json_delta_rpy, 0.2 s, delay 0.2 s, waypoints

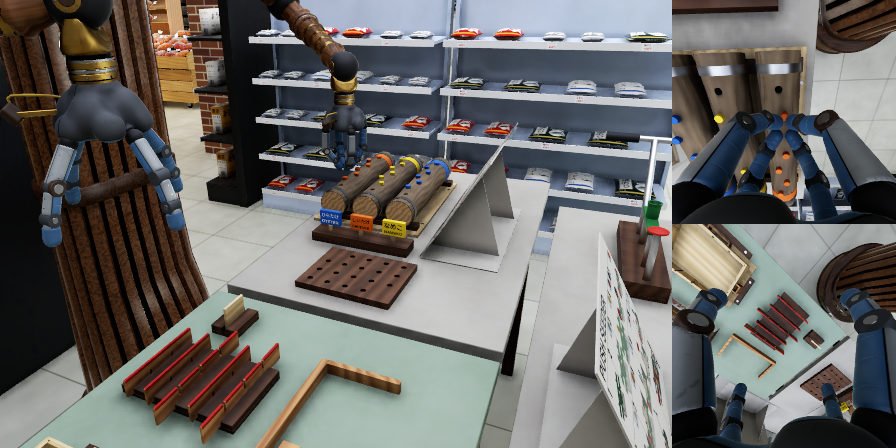R 475 -421 339, 0 0 -100, 0 100 0, 195, tips 0 -110 179, 109 0 179, 0 109 179, -109 0 179. L 394 429 147, 0 0 -100, -68 -73 0, 13, tips 0 17 178, 15 0 178, 0 -16 178, -16 0 178. Base. Camera 1100 -882 621, -45 79 -41, 87 48 -2

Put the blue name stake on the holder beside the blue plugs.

{"right": {"position": {"x": -1.1, "y": -0.9, "z": -0.1}, "rotation": {"roll": 0.0, "pitch": -0.1, "yaw": 0.0}}, "left": {"position": {"x": -1.4, "y": 0.3, "z": 14.5}, "rotation": {"roll": 0.3, "pitch": 0.1, "yaw": 0.0}, "grip": 0.10, "thumb": {"thumb_x": 0.0, "thumb_y": 3.0, "thumb_z": 0.4}, "index": {"index_x": 4.3, "index_y": -0.4, "index_z": 0.7}, "middle": {"middle_x": 0.0, "middle_y": -4.0, "middle_z": 0.7}, "ring": {"ring_x": -3.4, "ring_y": 0.2, "ring_z": 0.6}}, "base": {"forward": -0.7, "left": 0.0, "turn_left": 0.0}}
